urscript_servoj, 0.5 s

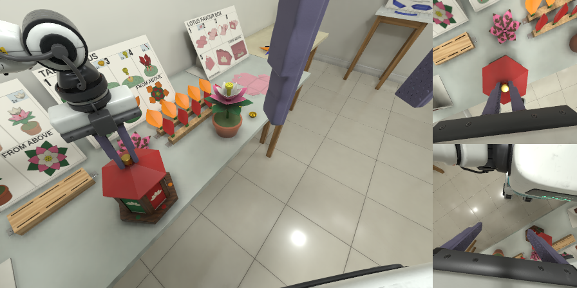R joints -31 139 85 110 -35 105 -105, 263 -155 449, 0 0 -100, 0 100 0, 128. L joints 109 36 -105 104 -76 83 90, 442 148 193, 0 0 -100, 42 -91 0, 21. Torso joints 377. Base. Camera 148 -14 543, 65 -12 -75, -18 -98 0
servoj([-0.5363, 2.4312, 1.4854, 1.9202, -0.6143, 1.8343, -1.8305]) # right
rq_move(0) # right
servoj([1.9083, 0.6323, -1.8338, 1.8185, -1.3224, 1.4536, 1.5736]) # left
rq_move(212) # left
set_torso([0.377])
set_base([0.000, 0.000, 0.0000])

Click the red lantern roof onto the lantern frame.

servoj([-0.5360, 2.4297, 1.4855, 1.9228, -0.6142, 1.8333, -1.8297]) # right
servoj([1.9128, 0.6319, -1.8297, 1.8165, -1.3193, 1.4568, 1.5727]) # left
rq_move(255) # left
